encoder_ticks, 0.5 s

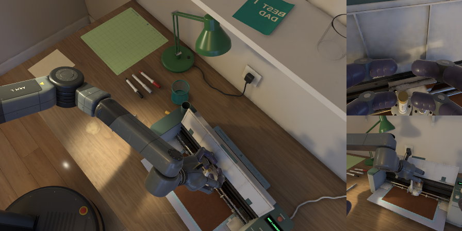R joints 10 27 5 115 -89 71 -139, 589 -94 405, 40 89 -23, 92 -40 3, 151, tips 22 -87 176, 22 87 176, -22 87 176, -22 -87 176. L joints 56 44 -61 88 -162 71 -20, 822 271 165, 72 34 -61, 43 -90 0, 15, tips 22 17 156, 22 -18 156, -22 -18 156, -22 18 155. Torso joints 647. Camera 656 2 1122, 0 44 -90, 100 5 3
2159,2360,2099,3354,1038,2861,462,151,22,-87,176,22,87,176,-22,87,176,-22,-87,176,2686,2544,1355,3055,200,2858,1824,15,22,17,156,22,-18,156,-22,-18,156,-22,18,155,647

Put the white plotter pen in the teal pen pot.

2159,2360,2099,3354,1038,2861,462,151,22,-87,176,22,87,176,-22,87,176,-22,-87,176,2686,2544,1355,3055,200,2858,1824,1,22,10,156,22,-8,156,-22,-14,156,-22,16,156,647
